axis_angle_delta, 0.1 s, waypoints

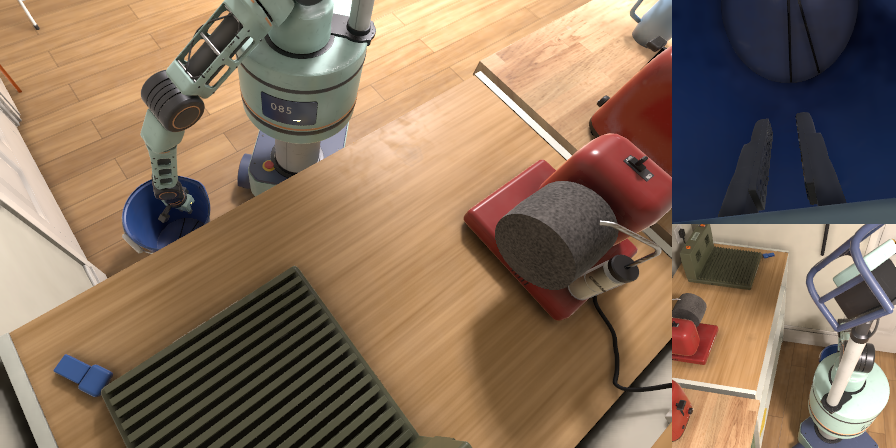R 267 -348 172, -12 2 -99, -12 -99 0, 20. Camera 872 142 1516, -44 3 -90, -15 98 10

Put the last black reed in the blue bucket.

position: 0.0 0.0 1.5; rotation: -0.74 0.59 0.31 0.4
